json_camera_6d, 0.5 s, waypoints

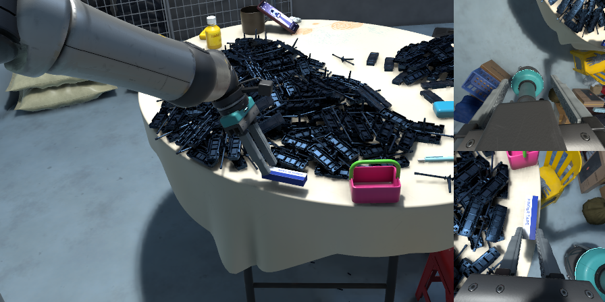R 84 27 1028, 49 82 30, -44 53 -73, 25. L -303 -174 909, 10 84 54, 99 -3 -14, 80. Camera 1379, -10 -83 -54
{"right": {"position": [0.084, 0.027, 1.028], "rotation": [0.755, -0.225, -0.616, -0.437, 0.527, -0.728], "gripper": 0.025}, "left": {"position": [-0.303, -0.174, 0.909], "rotation": [0.099, -0.549, 0.830, 0.990, -0.032, -0.140], "gripper": 0.080}}

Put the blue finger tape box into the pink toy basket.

{"right": {"position": [0.114, -0.002, 0.954], "rotation": [0.950, -0.258, -0.176, -0.026, 0.496, -0.868], "gripper": 0.019}, "left": {"position": [-0.303, -0.174, 0.909], "rotation": [0.099, -0.551, 0.829, 0.990, -0.032, -0.139], "gripper": 0.080}}
